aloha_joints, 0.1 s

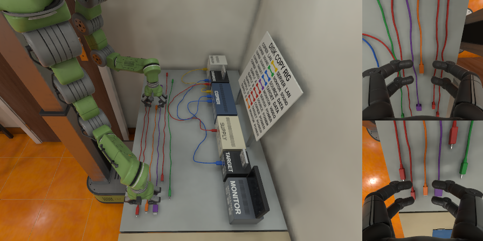R joints 50 -5 8 102 130 136 79, 294 -448 843, 0 3 -100, 100 -1 0, 35, tips 19 -26 130, 18 25 131, -18 25 131, -18 -25 131. L joints -29 -30 28 105 135 129 160, 301 71 846, -1 -1 -100, -100 6 1, 35, tips 18 25 131, 18 -25 131, -18 -25 130, -18 25 130. Torso joints 794. Base. Camera 420 -721 1677, 3 63 -77, 100 -1 2
[-0.507, -0.517, 0.486, 1.827, 2.348, 2.251, 2.787, 0.27, 0.018, 0.025, 0.131, 0.018, -0.025, 0.131, -0.018, -0.025, 0.130, -0.018, 0.025, 0.130, 0.874, -0.089, 0.146, 1.789, 2.261, 2.380, 1.386, 0.28, 0.019, -0.026, 0.130, 0.018, 0.025, 0.131, -0.018, 0.025, 0.131, -0.018, -0.025, 0.131, 0.794, 0.000, 0.000, 0.000]

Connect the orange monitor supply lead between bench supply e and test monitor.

[-0.504, -0.498, 0.435, 1.820, 2.401, 2.169, 2.870, 0.19, 0.018, 0.019, 0.131, 0.018, -0.020, 0.131, -0.018, -0.021, 0.130, -0.018, 0.020, 0.130, 0.875, -0.089, 0.146, 1.789, 2.261, 2.380, 1.385, 0.28, 0.019, -0.026, 0.131, 0.018, 0.025, 0.131, -0.018, 0.026, 0.131, -0.018, -0.025, 0.131, 0.794, 0.000, 0.000, 0.000]
